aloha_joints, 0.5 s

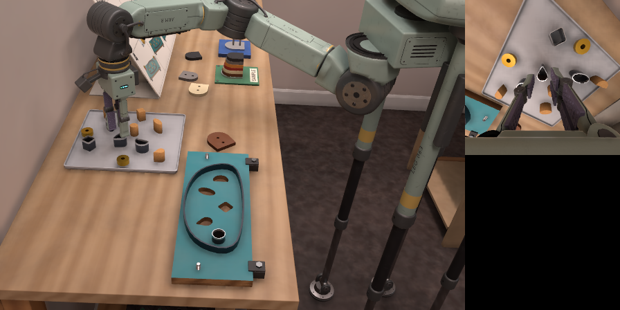R joints 43 104 -83 80 -77 99 15, 800 -10 59, 0 0 -100, 42 -91 0, 29. Torso joints 585. Base. Camera 740 936 687, -17 -78 -60, -98 17 6
[0.746, 1.821, -1.441, 1.402, -1.341, 1.733, 0.258, 0.24, 0.585, 0.000, 0.000, 0.000]

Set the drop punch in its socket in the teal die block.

[0.747, 1.798, -1.462, 1.418, -1.356, 1.713, 0.264, 0.25, 0.585, 0.000, 0.000, 0.000]
